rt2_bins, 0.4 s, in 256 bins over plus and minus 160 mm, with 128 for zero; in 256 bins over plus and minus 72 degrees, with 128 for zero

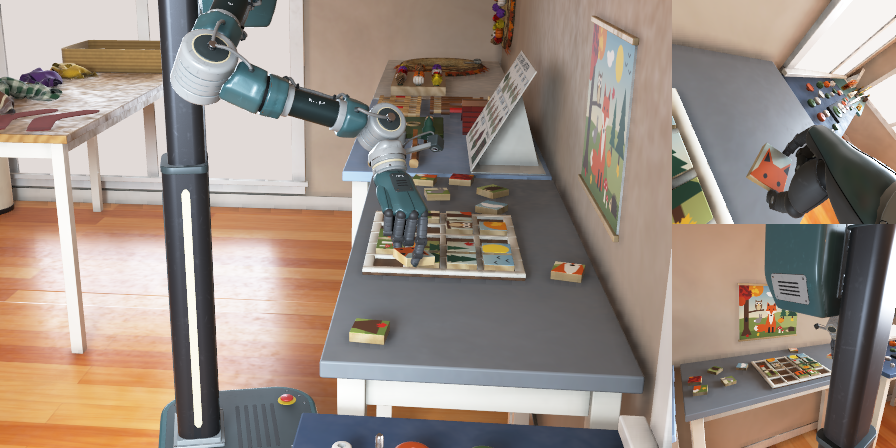R 279 -538 71, -5 0 -100, 22 -97 -1, 32, tips 15 14 124, 15 78 126, 7 43 64, -10 41 58, -22 41 52. Base. Camera -55 -1941 589, 14 94 -31, 99 -15 0

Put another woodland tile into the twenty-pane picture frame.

0 184 197 129 127 132 177 210 128 128 128 128 128 128 128 129 127 128 129 127 128 129 127 128 128 128
